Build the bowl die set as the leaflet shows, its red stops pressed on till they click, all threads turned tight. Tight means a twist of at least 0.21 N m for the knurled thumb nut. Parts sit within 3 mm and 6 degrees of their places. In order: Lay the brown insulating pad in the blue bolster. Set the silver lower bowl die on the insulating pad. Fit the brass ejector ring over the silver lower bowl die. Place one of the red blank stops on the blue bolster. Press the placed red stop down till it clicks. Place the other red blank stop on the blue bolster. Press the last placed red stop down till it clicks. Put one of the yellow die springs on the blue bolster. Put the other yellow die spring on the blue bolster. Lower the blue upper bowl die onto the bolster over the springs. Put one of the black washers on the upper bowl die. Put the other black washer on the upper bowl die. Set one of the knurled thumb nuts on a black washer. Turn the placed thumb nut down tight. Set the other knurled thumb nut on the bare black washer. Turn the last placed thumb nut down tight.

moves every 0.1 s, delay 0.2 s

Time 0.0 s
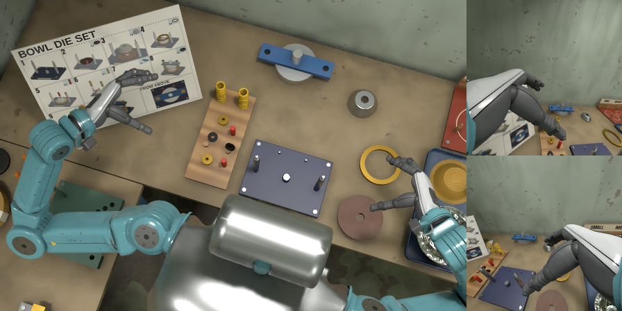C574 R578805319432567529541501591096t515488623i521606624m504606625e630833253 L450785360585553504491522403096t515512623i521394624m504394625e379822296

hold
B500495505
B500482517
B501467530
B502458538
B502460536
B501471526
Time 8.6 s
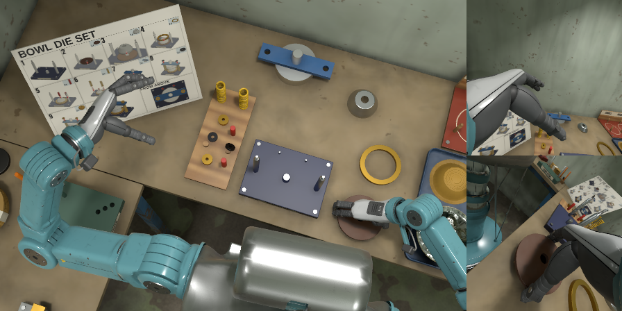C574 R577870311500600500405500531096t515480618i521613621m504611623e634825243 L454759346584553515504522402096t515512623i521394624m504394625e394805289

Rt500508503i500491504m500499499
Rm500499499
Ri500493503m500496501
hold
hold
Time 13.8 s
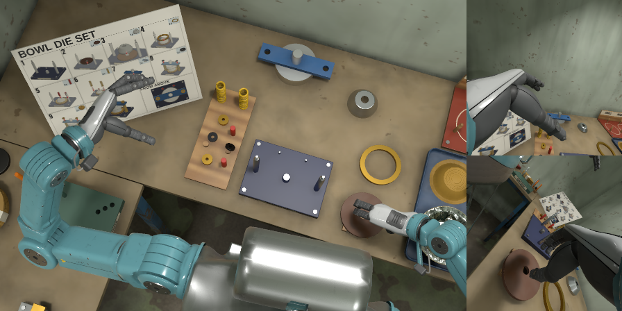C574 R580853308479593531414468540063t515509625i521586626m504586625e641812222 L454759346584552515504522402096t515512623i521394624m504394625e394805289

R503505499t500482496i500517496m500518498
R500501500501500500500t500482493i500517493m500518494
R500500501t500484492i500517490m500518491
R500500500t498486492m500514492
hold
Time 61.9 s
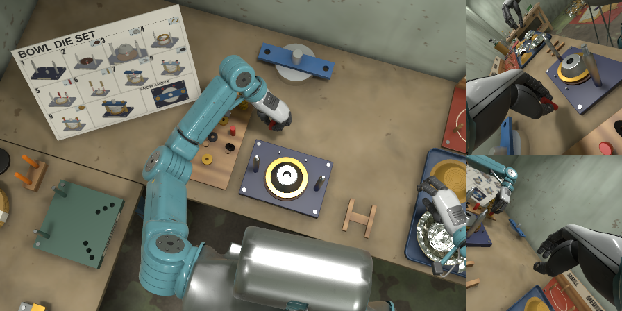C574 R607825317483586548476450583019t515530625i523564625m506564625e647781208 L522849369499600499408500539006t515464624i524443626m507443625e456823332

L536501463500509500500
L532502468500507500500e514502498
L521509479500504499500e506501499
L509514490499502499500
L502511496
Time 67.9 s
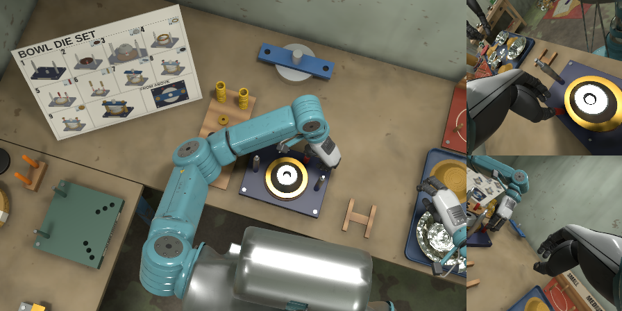C574 R607825317483586548476449583019t515530625i523564625m506564625e647781208 L547853347481597513418477553023t515472624i524434625m506434625e473818336

L499507500
L499509499
L500511498
L500513498
L499515498t501494499
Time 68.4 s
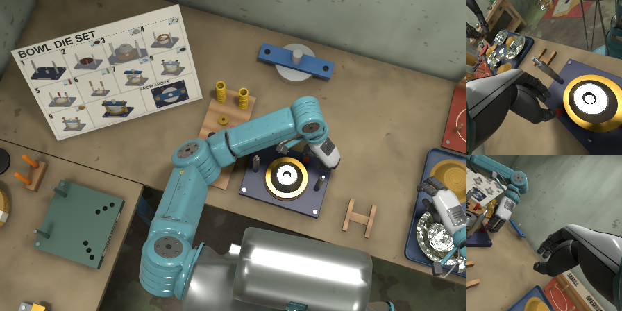C574 R607825316483586548476449583019t515530625i523564625m506564625e647781208 L547854347481597513418477553027t514476625i524434625m506434625e473818335

L499515499t501492499
L500515499498500500500t502489499
L500515499t502487499
L500514498t502485498
L499514499t503482498
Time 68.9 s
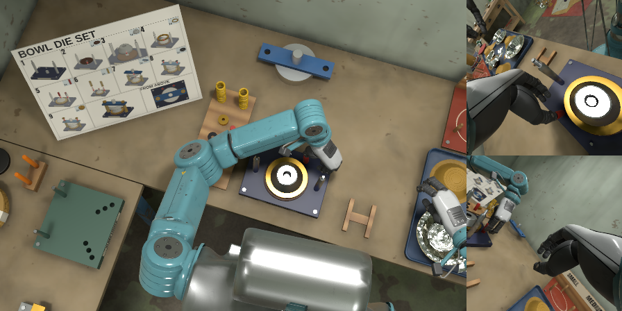C574 R607825316483586548476449583019t515530625i523564625m506564625e647781208 L548855346480597514419475553032t514481625i524434625m506434625e474818335

L499514500t503480497
Lt503478496
Lt503476496
Lt504475495
L498517499t504476495
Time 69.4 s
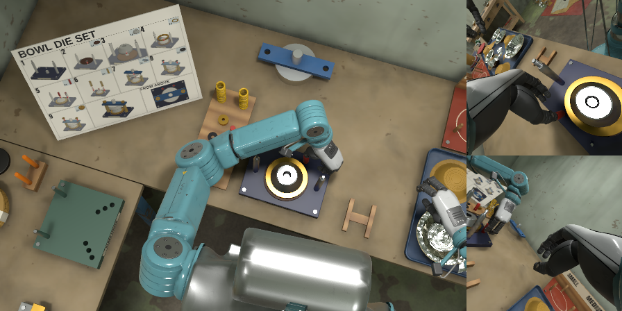C574 R607825316483586548476449583019t515530625i523564625m506564625e647781208 L549854346480597515419475553030t514480625i524434625m506434625e475818335

L498519498t504476494
Lt504475494
R501501502 L500519497t505474494
L501519497t505473493
L501519497t506472493
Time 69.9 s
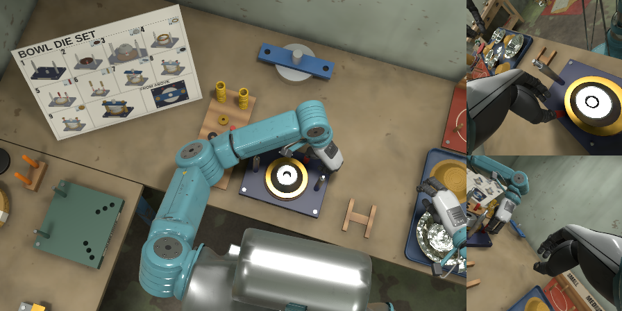C574 R607825316483586548476449583019t515530625i523564625m506564625e647781208 L548854346479597515419474552029t514478625i524434625m506434625e475818335

L501519497t506470492
Lt506469491
Lt506468491
Lt506466490
L500517497t506465489
L497512500
L494506504t506465488
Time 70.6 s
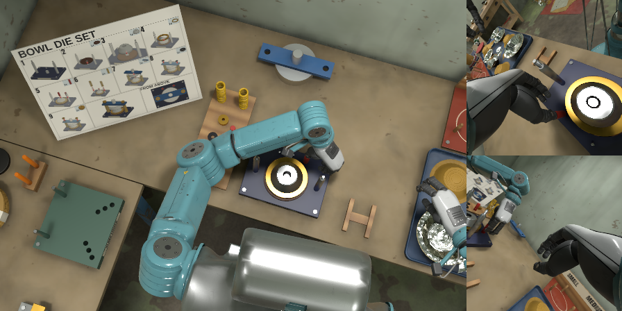C574 R607825316483586548476449583019t515530625i523564625m506564625e647781208 L549855346478596516419473552030t514479625i524434625m506434625e476818335

L495499503t506467488
L498494501
L499492501t498508504
Lt496523509
Lt495525509
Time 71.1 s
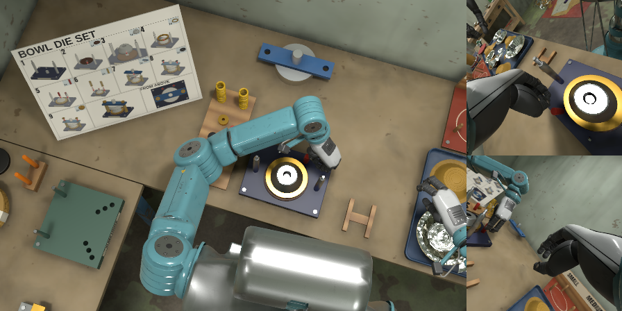C574 R607826317483586548476449583019t515530625i523564625m506564625e647781208 L547853347480597513419476553000t520445615i524434625m506434625e474818336

Lt497517504
L499498500t499509502i500499500m500499500
L495489502t500507501i500497500m500497500
L488479504501498499500
L475477508503491494500
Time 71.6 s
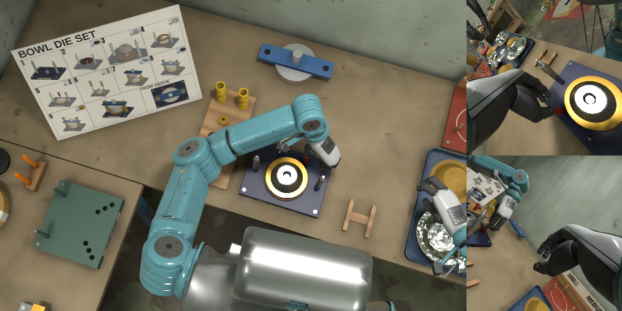C574 R607825317483586548476449583019t515530625i523564625m506564625e647781208 L547852347481597512418477553022t515471624i524434625m506434625e473817336

L462480512505483489500i500499500m500499500
L455485514507477486500t500501500
L453490514508475484500
L453496514509474484500
L453500514509473484500
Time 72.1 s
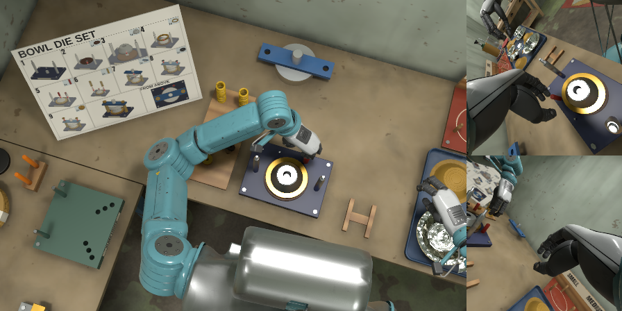C574 R607825317483586548476449583019t515530625i523564625m506564625e647781208 L532841352492598517406487532029t515475625i524431625m506431625e453819335

L453505514509473483500
L454509513509474483500e444506445
L456512513509475484500e455505442
L459515512508477486500
L466514509505484491500
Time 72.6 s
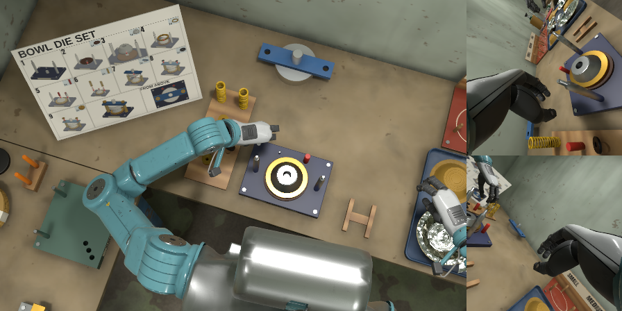C574 R607825317483586548476449583019t515530625i523564625m506564625e647781208 L508841361511594533403517484030t515476625i524431625m506431625e419824313

L476512506503491495500
L487507504
hold
hold
hold
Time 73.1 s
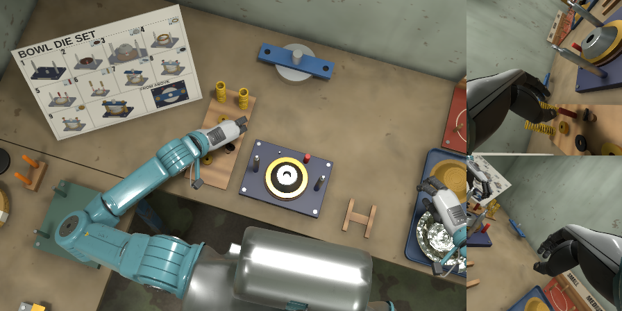C574 R607825317483586548476449583019t515530625i523564625m506564625e647781208 L492847366515588545414534463030t515476625i524431625m507431625e407823294

L500501500
hold
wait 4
L502506505490500503500
L503511510481500506500
L504513513476500508500
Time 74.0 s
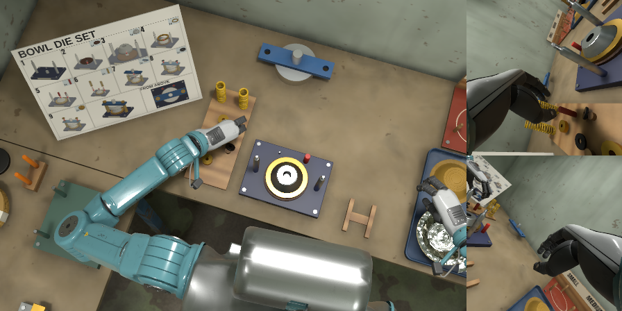C574 R607825317483586548476449583019t515530625i523564625m506564625e647781208 L492847366514589543413532462030t515476625i524431625m507431625e407823294

L503514511475500508500
L503516509479500507500
L503520508485500505500
L502520505492500503500
L500516502
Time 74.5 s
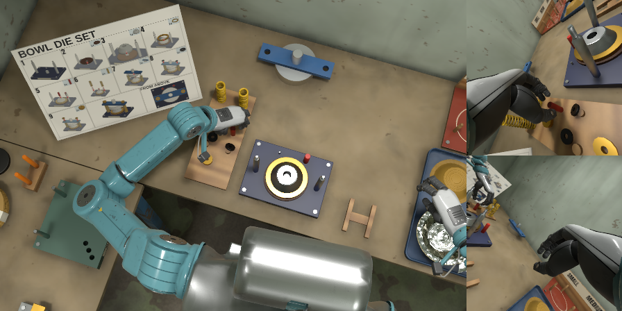C574 R607825317483586548476450583019t515530625i523564625m506564625e647781208 L494856370501600504411503455030t515476625i524431625m507431625e416822312

L500509500500500500500
hold
hold
hold
Lt500494500i500505500m500505500
hold
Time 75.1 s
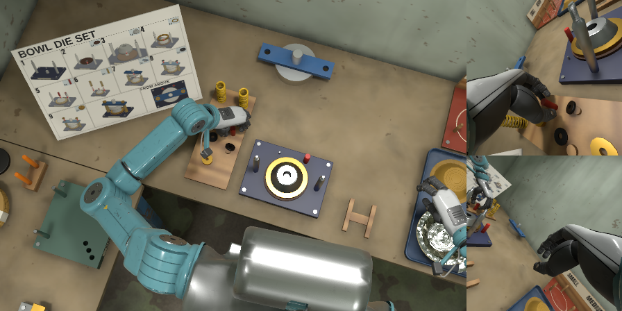C574 R607825317483586548476449583019t515530625i523564625m506564625e647781208 L494862371500600500411500455030t515476625i524431625m507431625e420824314

Li500505500m500505500
Lt500495500i500505500m500505500
Lt500496500i500505500m500505500
Lt500495500i500505500m500505500
Lt500495500i500506500m500505500
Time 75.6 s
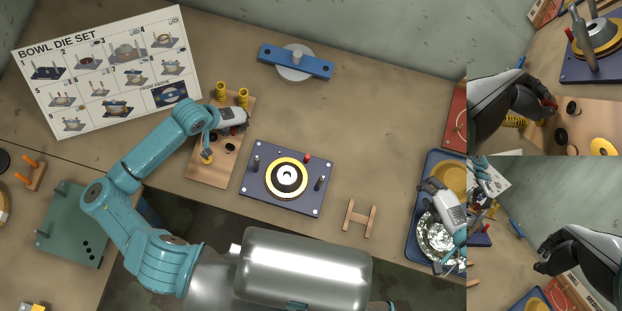C574 R607825317483586548476449583019t515530625i523564625m506564625e647781208 L494861371500600500411500455016t515469625i524438626m506438625e420824314

Lt500495500i500505500m500505500
Lt499500500i500506500m500500499
Lt500495499i500502499m500502499
Lt501488496i499504498m499505497
Lt502482494i498505497m499508497
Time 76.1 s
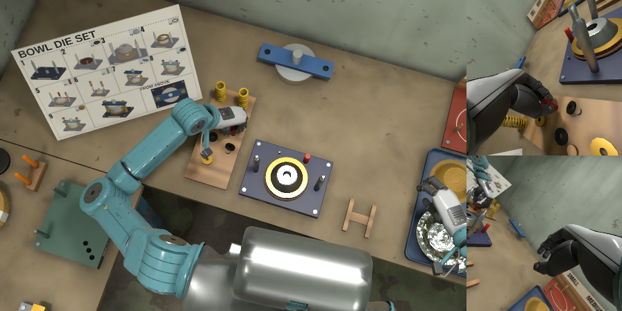C574 R607825317483586548476449583019t515530625i523564625m506564625e647781208 L494861371500600500411500455009t515467625i524444626m507441626e420824314

Lt501486495m499507497
hold
Lt501488496i499507498
hold
hold
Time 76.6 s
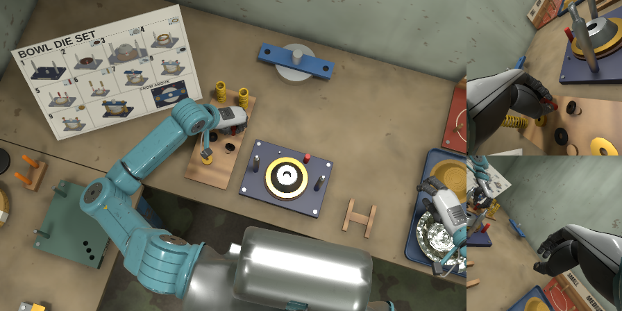C574 R607825317483586548476449583019t515530625i523564625m506564625e647781208 L494861371500600500411500455006t516464624i524443625m506442625e420824314

L502491499
L505481498
L516475493500502500500
L528474486500504500500
L539480481500505500500
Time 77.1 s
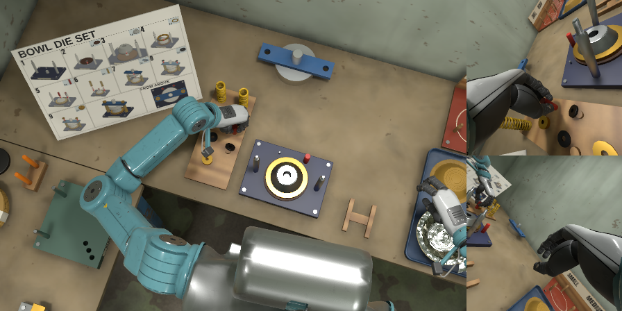C574 R607825317483586548476449583019t515530625i523564625m506564625e647781208 L496856370500600500411500455006t516464624i524444626m506442625e420823315

L546489477500506500500
L547498477500507500500
L543503479499506499500
L531509485499504499500
L519513490
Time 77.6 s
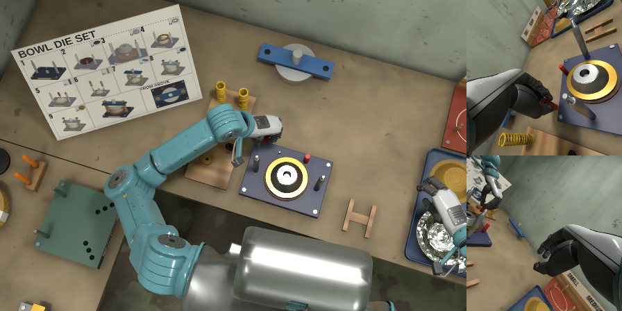C574 R607825317483586548476450583019t515530625i523564625m506564625e647781208 L518850359500600500406500465006t516464624i524444626m506442625e433826322

L509510495
hold
hold
hold
hold
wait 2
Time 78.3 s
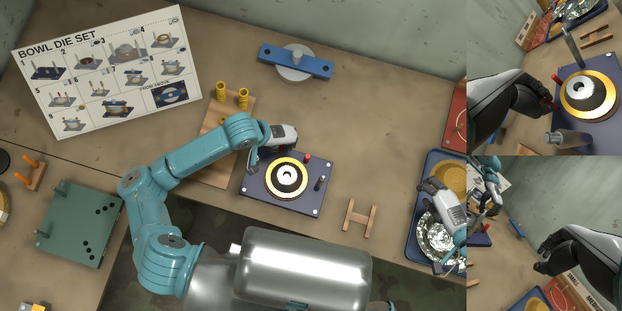C574 R607825317483586548476449583019t515530625i523564625m506564625e647781208 L525854355501600499406500467006t516464624i524444626m506442625e440830322

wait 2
L500501500
L500502500501500499500
L500502500
L500502500500500499500
L500502500
L500502500500500499500
L500502500
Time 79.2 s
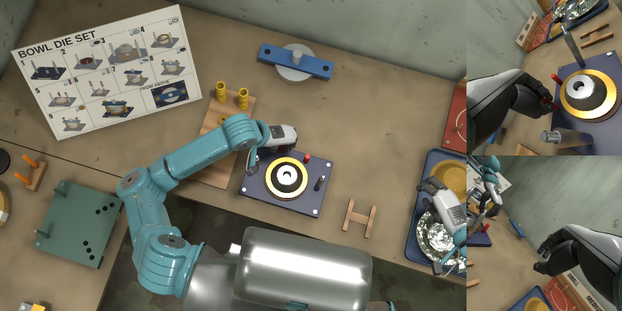C574 R607825317483586548476449583019t515530625i523564625m506564625e647781208 L525854355502600500406502467006t516464624i524444626m506442625e439830321

L500503500500500499500
L500504500t500488496i498507497m501506498
L500505500
L500506500
L500506500
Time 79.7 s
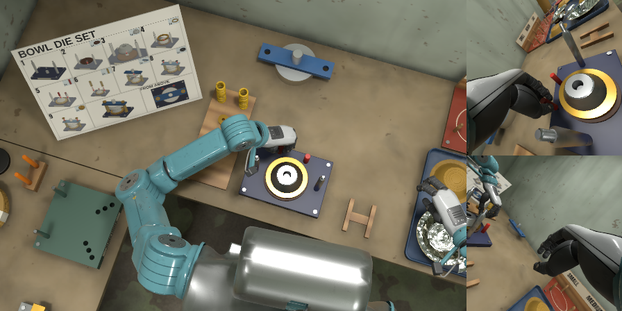C574 R607825317483586548476449583019t515530625i523564625m506564625e647781208 L525856355503600500406503467006t516464624i524444625m506442625e439831320

L500506500
L500505500
hold
hold
Lt501490497i499505498m499506498
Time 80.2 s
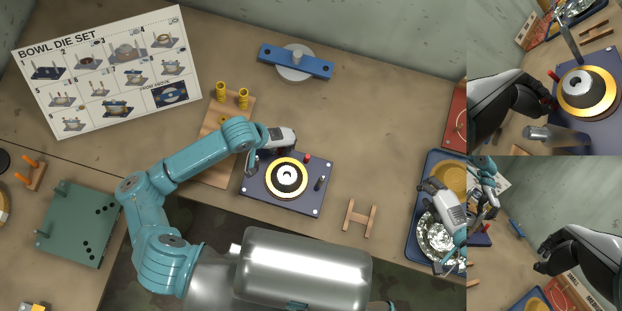C574 R607825317483586548476449583019t515530625i523564625m506564625e647781208 L525859356503600500406503467006t515464624i524444625m507442626e438831319

Lt500497499i500502499m500502499
Lt500501500i500499500m500499500
Lt500501500i500499500m500498500
Lt500502500i500498500m500498500
L500500500t500502500i500497500m500497500
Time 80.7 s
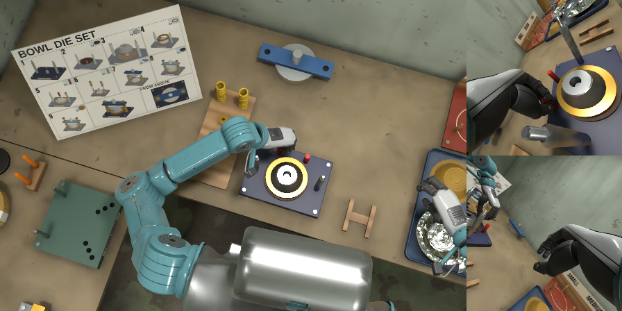C574 R607825317483586548476449583019t515530625i523564625m506564625e647781208 L525859355503600500406503467008t515465624i524444625m507441626e438831319

Lt500506500i500493500m500494500
Lt500506500i499492500m500494500
Lm500496500
Li500497500
hold
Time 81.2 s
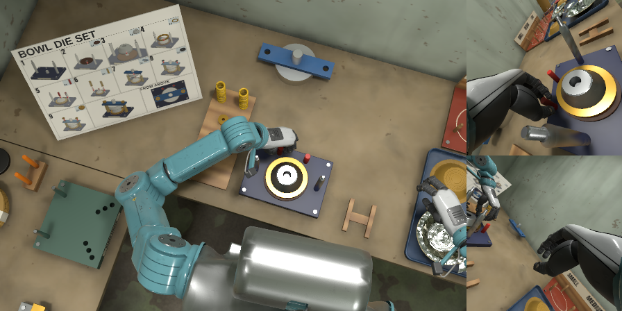C574 R607825317483586548476449583019t515530625i523564625m506564625e647781208 L525859355503600500406503467019t515470625i524437625m507435626e438831319

hold
L500499500
L500495500
L500490500
L500485500
L501484500500500501500
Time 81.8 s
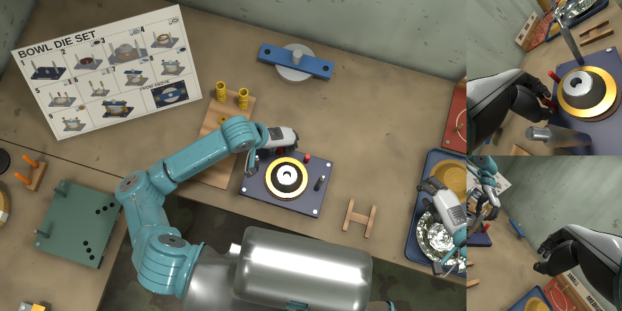C574 R607825317483586548476449583019t515530625i523564625m506564625e647781208 L525857356503600500406503467024t515472624i524434625m507434626e438831319

L506489502498500507500
L512495504496500513500
L514500506495500516500
L513502505495500516500
L508501503497500510500
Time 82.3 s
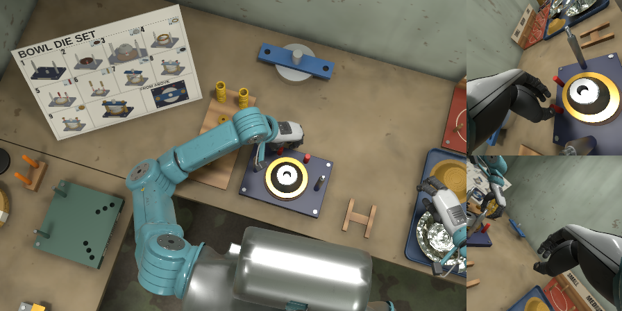C574 R607825317483586548476450583019t515530625i523564625m506564625e647781208 L528852357491600496406490467024t515472624i524434625m507434626e445828326

L503500501
hold
hold
L500503500
L501505500
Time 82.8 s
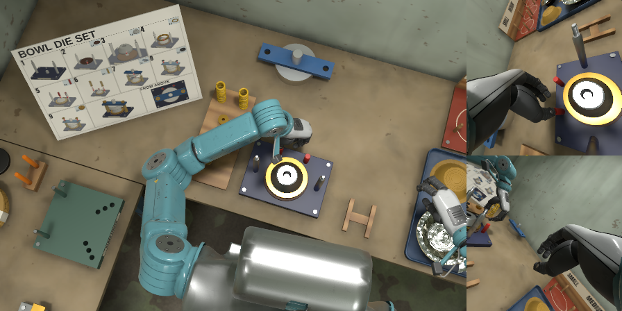C574 R607825317483586548476449583019t515530625i523564625m506564625e647781208 L530852357479597493408478468024t515472624i524434625m507434626e455824331

L500506499
L499506499
L499509500t500499500
L500511501t501497499
L500513501t501494499
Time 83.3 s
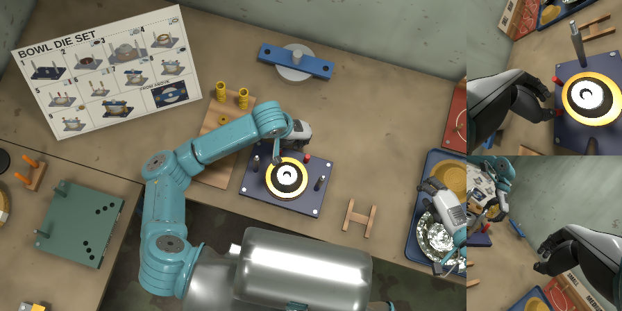C574 R607825316483586548476449583019t515530625i523564625m506564625e647781208 L530854357479597493408478468027t514476625i524434625m507434626e455825330

L499516500t501492499
L500516500t501490499
L500515501t501488499
L501515501t502486498
L501515501t502483498
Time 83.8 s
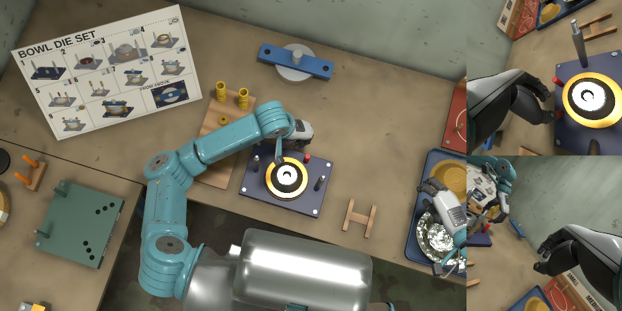C574 R607825316483586548476449583019t515530625i523564625m506564625e647781208 L531854357478597493408477467032t514481625i524434625m507434626e456825331

Lt502481497
Lt502480497
Lt502479496
Lt502478496
Lt503477495
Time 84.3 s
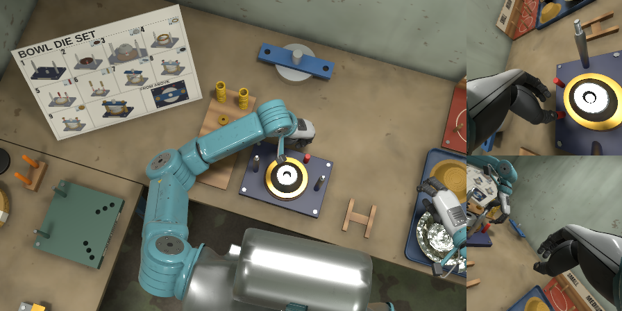C574 R607825316483586548476449583019t515530625i523564625m506564625e647781208 L532854358477597493409476468031t515479625i524434625m507434626e458825331

L498515500t503476495
L496510499t503475495
L495505498t503475494
L496499498t503476494
L499494499
L500494500t501493497
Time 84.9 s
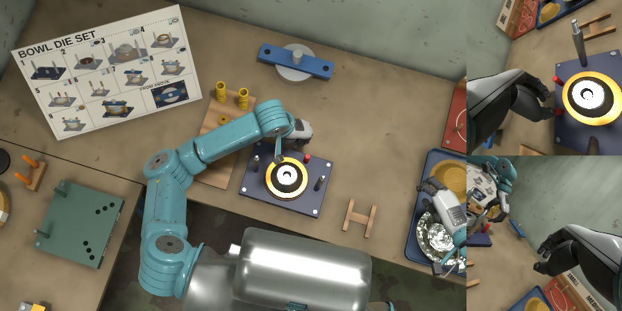C574 R607825317483586548476449583019t515530625i523564625m506564625e647781208 L530854357477597492408476468019t516468624i524434625m507434626e456825331

Lt498512503
Lt497518504
Lt498516504
L500499500t499511502i500499500m500499499
L497490502t500511501i500493500m500493499
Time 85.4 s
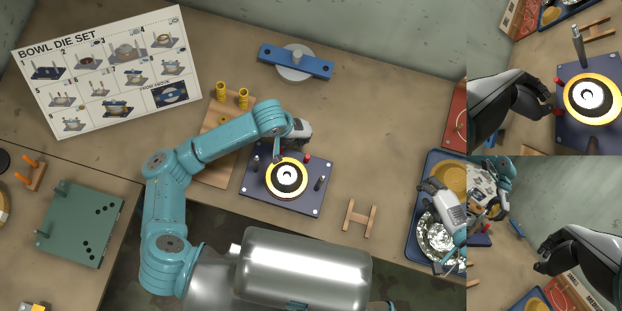C574 R607825317483586548476449583019t515530625i523564625m506564625e647781208 L530852357479597493408478468017t516466623i524434625m507434626e455824331

L493480507t500512501i500490500m500490500
L485474515498498497500
L476473521495495494500
L469475527493492492500
L465479531492490490500
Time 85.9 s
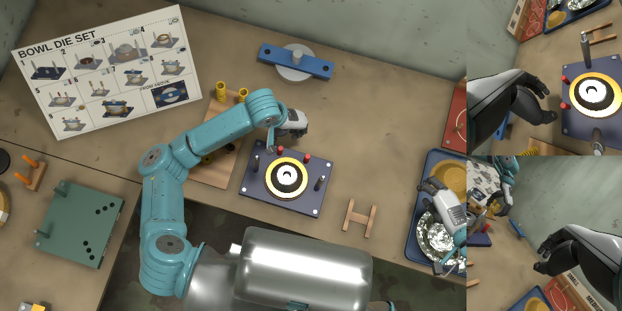C574 R607825317483586548476449583019t515530625i523564625m506564625e647781208 L526843362482598490408480466042t515481625i524425625m507424625e453821333

L463485533492489489500
L462491534492489489500
L461497534492489489500
L461501534492489489500
L461503534492489489500
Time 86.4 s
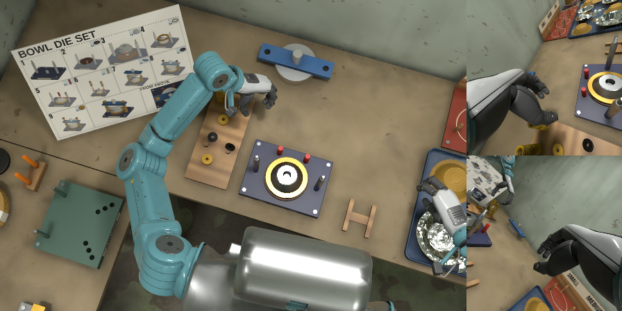C574 R607825317483586548476449583019t515530625i523564625m506564625e647781208 L508835378504597475413491451043t515482625i524424625m507424626e441817333

L461504534492489489500
L464505532493490490500
L468506528494492492500
L475505522496494495500
L482503516
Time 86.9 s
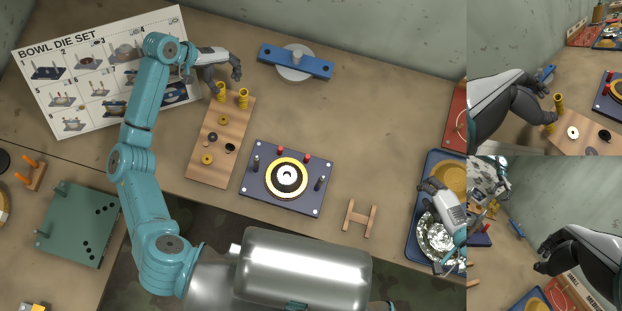C574 R607825317483586548476449583019t515530625i523564625m506564625e647781208 L488836395529588464423499436043t515482625i524424625m507424626e436814333

L491502508500499500500
hold
L500501500
hold
hold
hold
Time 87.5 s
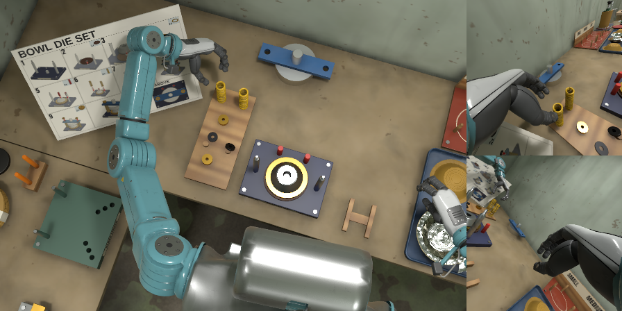C574 R607825317483586548476449583019t515530625i523564625m506564625e647781208 L482837401533586463425500433043t515482625i524424625m507424626e436810336

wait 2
L501510499
L503520497
L506527494
L507527492
L507523492
L505516494
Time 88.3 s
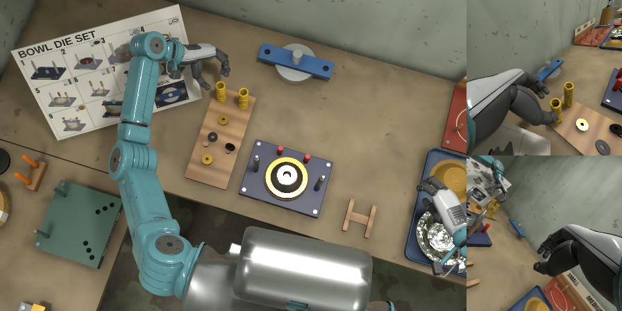C574 R607825317483586548476449583019t515530625i523564625m506564625e647781208 L483844400533587463426500433043t515482625i524424625m507424626e437814334

L503508497
hold
hold
hold
Lt500493500i500505500m500505500
hold
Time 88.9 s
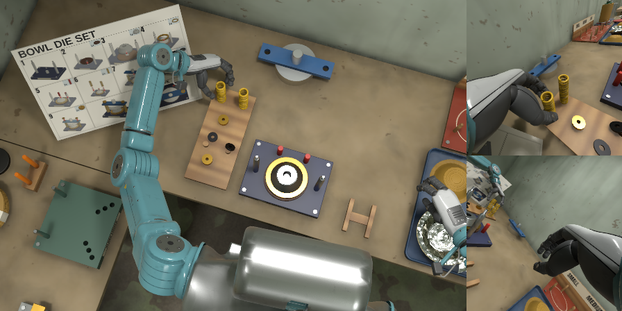C574 R607825317483586548476449583019t515530625i523564625m506564625e647781208 L486852397533587463425500433043t515482625i524424625m507424626e437818331

Lt500493500m500506500
Lt500494500i500505500m500506500
Lt500495500m500506500
Lt500495500i500504500m500506500
Lt500495500i500505500m500506500
